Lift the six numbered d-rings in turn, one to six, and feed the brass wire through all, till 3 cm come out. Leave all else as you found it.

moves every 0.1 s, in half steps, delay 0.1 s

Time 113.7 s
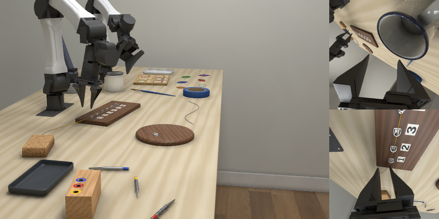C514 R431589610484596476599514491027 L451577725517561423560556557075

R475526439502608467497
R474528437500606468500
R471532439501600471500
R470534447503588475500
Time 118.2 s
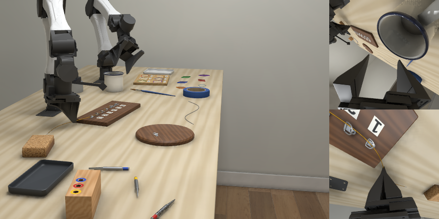C514 R420599599490599489548495412000 L451577725517561423560556557075

R489500515
R491500515503506501500
hold
hold
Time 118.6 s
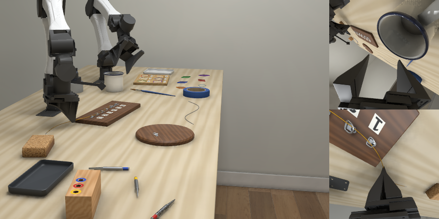C514 R419599599490599489547495412000 L451577725517561423560556557075

R498498494499502498500
R503496475497500497500
R501496471496500495500
R501498471498502494500
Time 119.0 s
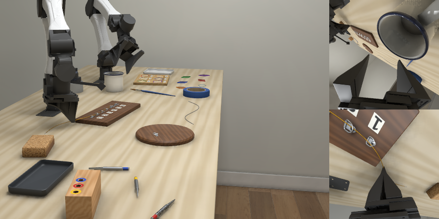C514 R419599599490599489546495411000 L451577725517561423560556557075

R501496482500506496500
R500496496503508497500
R504496509
R505496522502502499500
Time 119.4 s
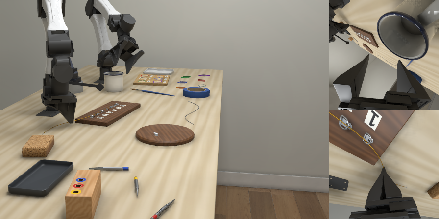C514 R418599598490599490544495411000 L451577725517561423560556557075

R506496526
R505496528
R505496528
R501498523503500501500
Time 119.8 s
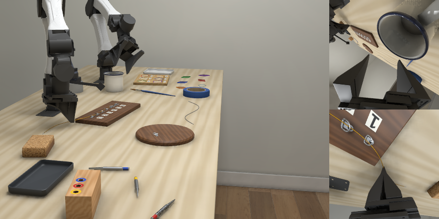C514 R419599599490599489544495411000 L451577725517561423560556557075

hold
R499500518
hold
R498500516503502501514
hold
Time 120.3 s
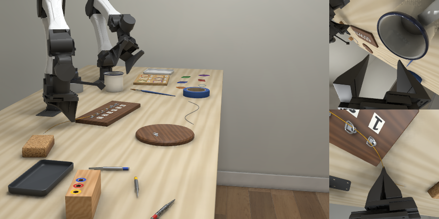C514 R419599600490599489545495411000 L451577725517561423560556557075

hold
hold
hold
hold
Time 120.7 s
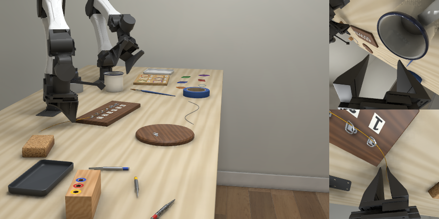C514 R419599600490599490544495410014 L451577725517561423560556557075

R501498502502512499500
R503496490502524499500
R505496487502532499500
R507496486502534499500
R509496485502530499500
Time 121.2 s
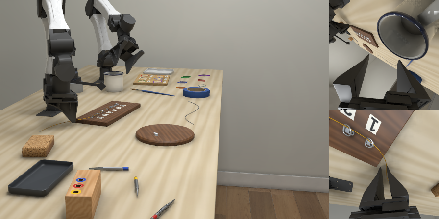C514 R420599600490599491537495407014 L451577725517561423560556557075

R508496488500524500500
R507496491
hold
hold
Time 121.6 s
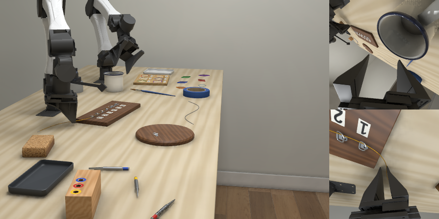C514 R420599599489599491528495404014 L451577725517561423560556557075

hold
R505496496503502501486
hold
hold
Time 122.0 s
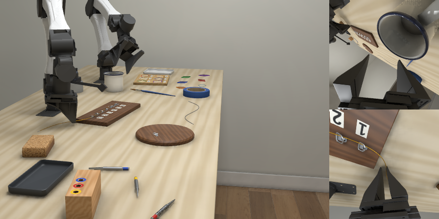C514 R420599599489599492526495404002 L451577725517561423560556557075

hold
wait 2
R503496497500502500514
hold
hold
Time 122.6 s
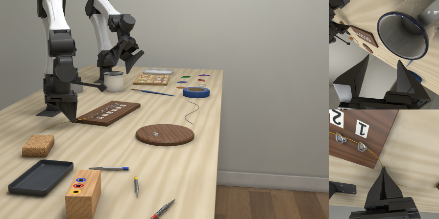C514 R420599599489599492526495404009 L451577725517561423560556557075

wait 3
R499484498499492503500
R493474499497484503500
R491468495495480504500
R491464489491480506500
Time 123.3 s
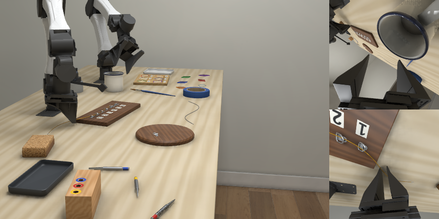C514 R420599599489599492527495404014 L451577725517561423560556557075

R494466485
R495472487
hold
hold
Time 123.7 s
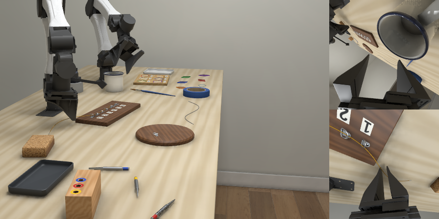C514 R420596598489599490534494406014 L451577725517561423560556557075

hold
R494476502499498503500
R494468511503500503500
R487454505500492506500
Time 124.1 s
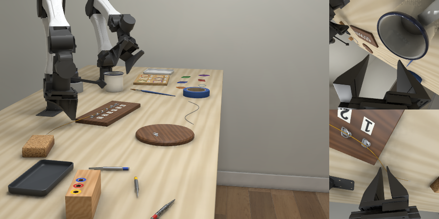C514 R420596599488599491534495406014 L451577725517561423560556557075

R484442498495480509504
R492444501493458514500
R501456513493436520504
R510468530498420527500
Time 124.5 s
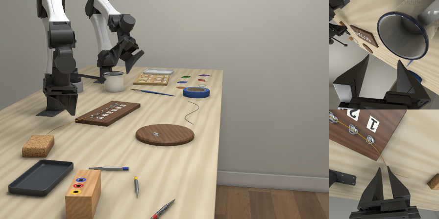C514 R419591599487599490539496408018 L451577725517561423560556557075

R519476542501406530503
R521478547501402530500
R522480549501400530503
R521490556506400532500
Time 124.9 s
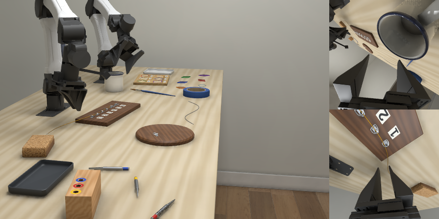C514 R423589605482597485571502430025 L451577725517561423560556557075

R520498561510398535500
R526496559508398536500
R531492554505400533504
R536488552504400531500
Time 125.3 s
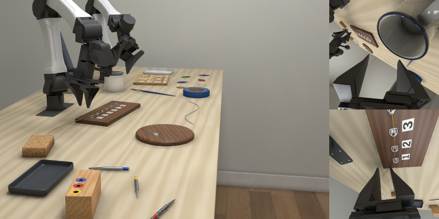C514 R429589615479596479595514471028 L451577725517561423560556557075

R541486553501400528500
R543488558501398530500
R543494563501398530503
R542496567502396532500
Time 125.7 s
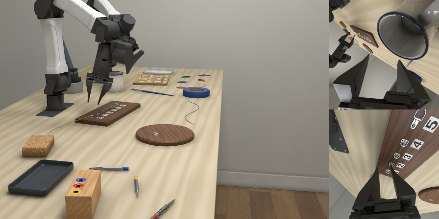C514 R436589625481594471595525518032 L451577725517561423560556557075

R545498568501398530500
R557502572499398524500
R567508574499402518500
R565514569499414513500
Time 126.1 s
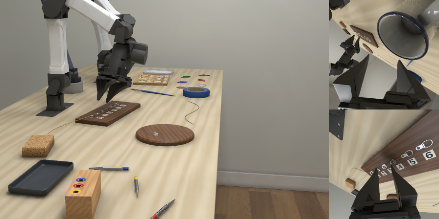C514 R444590637486593465571534561035 L451577725517561423560556557075

R557522561498430512500
R531530544498450512500
R506534530499466513500
R495526515500480511500
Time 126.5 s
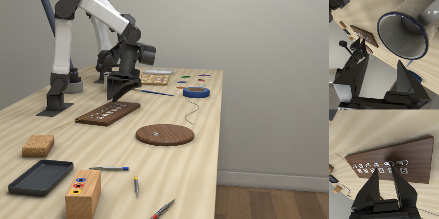C514 R449592648491592462543538582035 L451577725517561423560556557075

hold
hold
hold
R499518503504496500500
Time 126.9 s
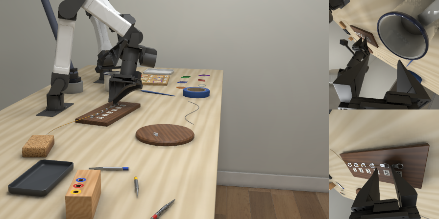C514 R450595650492592462534539586035 L451577725517561423560556557075

R502520506507498497500
R495530504507500501500
R492534501507500506500
R492522497505500502500
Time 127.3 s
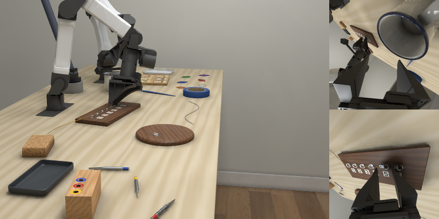C514 R450596650493592462534538586035 L451577725517561423560556557075

R496512491505500496500
R495508483500500496500
R491506473496498495500
R480502467493498503500
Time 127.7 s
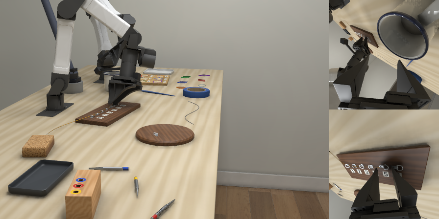C514 R450596650494593464534536587035 L451577725517561423560556557075

R469496465491498510500
R479484465492500507500
R498470473494498500500
R501464476495498498500
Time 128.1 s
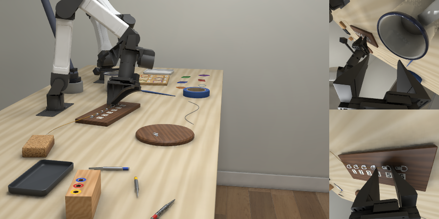C514 R448596647492593463534537586035 L451577725517561423560556557075

R505460481
R508460482495496493500
R508464482
R494472481495496498500
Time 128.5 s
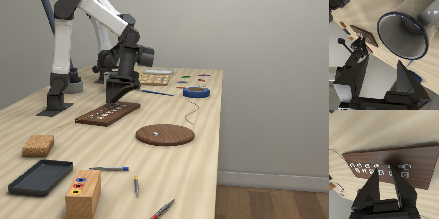C514 R448594646492592463534538586035 L451577725517561423560556557075

R482480477496498502500
R474484474495498504500
R472484473496500506500
R483476479498506501500
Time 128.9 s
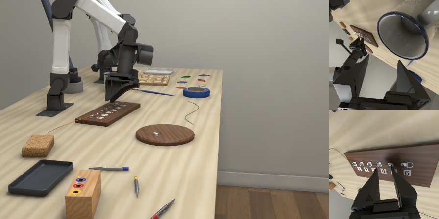C514 R447592644493592463534538586035 L451577725517561423560556557075

R493470483500518494500
R487472477503536486500
R474478467505558481496
R470484447506578472500
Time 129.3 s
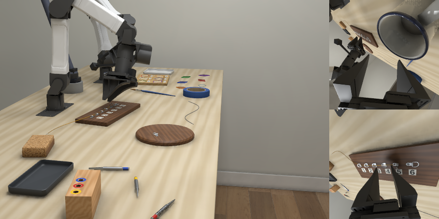C514 R445590642491592463538538584035 L451577725517561423560556557075

R465494434508590467500
R454504428508596467500
R455508427507598465496
R461510425504600462500
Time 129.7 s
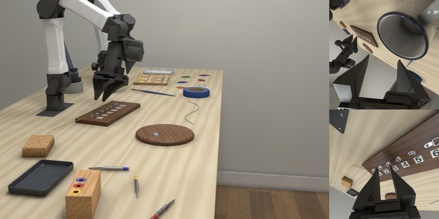C514 R439588629489594468576529558027 L451577725517561423560556557075

R464510422503600460500
R463512420503602460500
R461514419501602461500
R459520420502604462500
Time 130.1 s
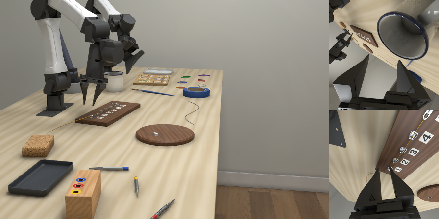C514 R432589618488596474596517520027 L451577725517561423560556557075

R458524418505604464497
R457518405501602465500
R458514396498598464500
R461516404497586471500
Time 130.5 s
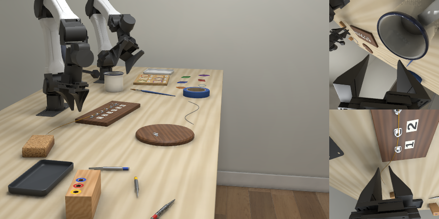C514 R421591603490597480593502463024 L451577725517561423560556557075

R467516418497572476500
R477520444499552481500
R485526474503536486500
R495524489504522490500
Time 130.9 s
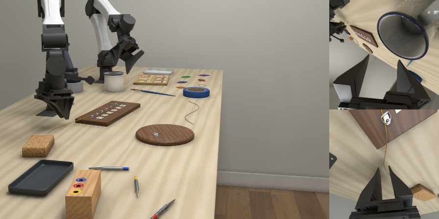C514 R414594595491598485576497435024 L451577725517561423560556557075

hold
hold
hold
R496520495500508500500
R485528489498510505500
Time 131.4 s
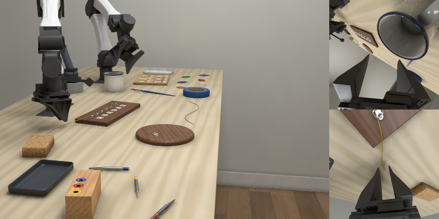C514 R412596593492599486570495429024 L451577725517561423560556557075

R482536488496510506500
R480540493499510507500
R482538499
R486534502
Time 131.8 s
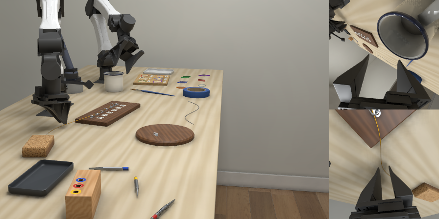C514 R412598592491598485569495428024 L451577725517561423560556557075

R491530504503506503500
R496526506504506500500
hold
R497520503504504498476
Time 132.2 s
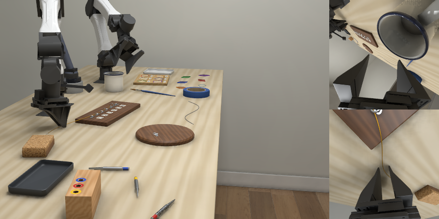C514 R411601593490598485568495427024 L451577725517561423560556557075

hold
hold
hold
hold
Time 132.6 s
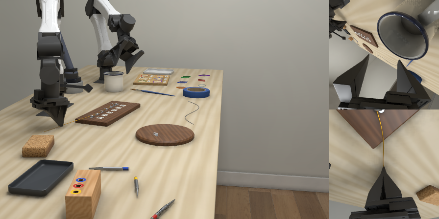C514 R410601593490599486568497427000 L451577725517561423560556557075

hold
R505508511501502502500
R505498524502502506500
R512494530501500508500
R517492536501498508500
R520490539499496509500
R517490536499496509500
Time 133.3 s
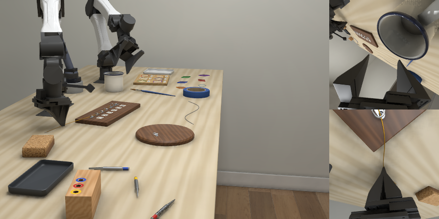C514 R412600594489598486569497427000 L451577725517561423560556557075

R515492533499494507500
R512494530499494507500
R506496526
hold
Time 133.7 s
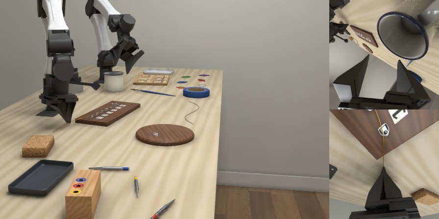C514 R417599598488598484572497431000 L451577725517561423560556557075

hold
hold
R491502515500502506514
hold
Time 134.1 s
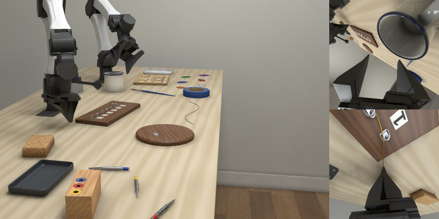C514 R418598599488598483573497432000 L451577725517561423560556557075

hold
R492500512
hold
hold
R492500512502500504506
